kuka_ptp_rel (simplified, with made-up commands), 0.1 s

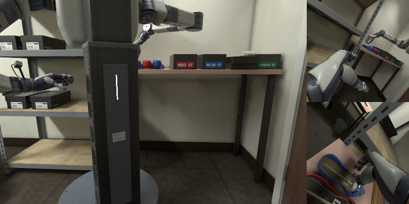R joints 62 87 -63 118 102 -54 -39, 459 -334 896, 15 -8 -98, 47 88 0, 14, tips 15 32 124, 24 61 125, 6 62 125, -10 40 66, -22 39 60. L joints -37 37 -4 115 131 -57 -46, 237 123 764, -30 -93 -23, -87 36 -34, 96, tips 15 12 123, 21 -106 124, 4 -106 125, -13 -107 122, -28 -104 102. Torso joints 602. Base. Camera -727 171 854, 85 -47 -21, -49 -87 0

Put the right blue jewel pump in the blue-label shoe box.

R: GRIP(14.2)
